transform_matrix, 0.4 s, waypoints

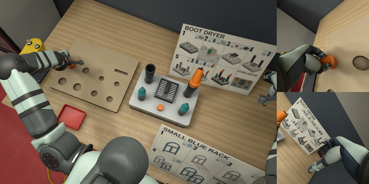R 564 -317 374, 0 0 -100, 98 22 0, 81, tips 13 -10 103, 18 89 104, 3 90 105, -11 90 102. L 456 516 68, 1 -1 -100, -71 -70 0, 27, tips 14 -21 104, 18 -58 105, 3 -62 105, -11 -59 102. Base. Camera 106 -39 1124, 32 15 -94, 44 -90 1
right matrix: -0.218 0.976 0.002 0.564 0.976 0.218 -0.002 -0.317 -0.002 0.002 -1.000 0.374; gripper: 0.081; thumb: 0.013 -0.010 0.103; index: 0.018 0.089 0.104; middle: 0.003 0.090 0.105; ring: -0.011 0.090 0.102
left matrix: 0.700 -0.714 0.011 0.456 -0.714 -0.700 -0.007 0.516 0.013 -0.003 -1.000 0.068; gripper: 0.027; thumb: 0.014 -0.021 0.104; index: 0.018 -0.058 0.105; middle: 0.003 -0.062 0.105; ring: -0.011 -0.059 0.102
base: 0.000 0.000 0.000

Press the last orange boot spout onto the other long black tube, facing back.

right matrix: -0.218 0.976 0.002 0.563 0.976 0.218 -0.001 -0.317 -0.001 0.002 -1.000 0.375
left matrix: 0.590 -0.807 0.009 0.460 -0.807 -0.590 -0.010 0.491 0.013 -0.002 -1.000 0.110; gripper: 0.013; thumb: 0.011 -0.030 0.102; index: 0.018 -0.056 0.105; middle: 0.003 -0.056 0.104; ring: -0.010 -0.058 0.102
